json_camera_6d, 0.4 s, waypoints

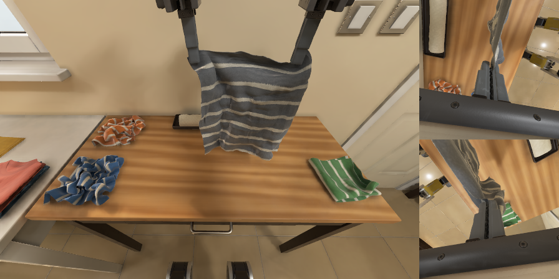R 179 -168 299, 1 70 71, 29 -68 67, 2. L -31 -170 299, 10 70 71, 0 71 -70, 2. Base. Head 0 46. Camera 1259, 0 -70 -72
{"right": {"position": [0.179, -0.168, 0.299], "rotation": [-0.956, -0.204, 0.210, 0.293, -0.683, 0.669], "gripper": 0.002}, "left": {"position": [-0.031, -0.170, 0.299], "rotation": [0.995, -0.075, -0.072, 0.002, 0.710, -0.704], "gripper": 0.002}, "base": [0.000, 0.000, 0.000], "head": [0.000, 0.799]}

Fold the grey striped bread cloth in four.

{"right": {"position": [0.179, -0.168, 0.298], "rotation": [-0.833, -0.391, 0.391, 0.553, -0.595, 0.583], "gripper": 0.002}, "left": {"position": [-0.031, -0.170, 0.299], "rotation": [0.995, -0.075, -0.072, 0.002, 0.710, -0.704], "gripper": 0.000}, "base": [0.000, 0.000, 0.000], "head": [-0.001, 0.799]}
